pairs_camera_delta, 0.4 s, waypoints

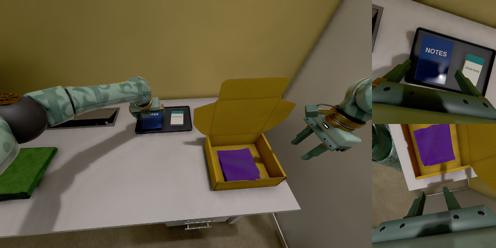R 360 77 462, -21 67 71, -8 -74 67, 45. L -167 -41 688, -4 34 94, 99 -9 7, 110. Base. Head -5 48. Camera 548, 0 -67 -74

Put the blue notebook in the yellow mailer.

R: position x=+0 y=+0 z=+0 | L: position x=+0 y=+18 z=+40 rotation rx=+0.0 ry=-0.2 rz=+0.6 | base forward=+0 left=+0 turn_left=+0.0
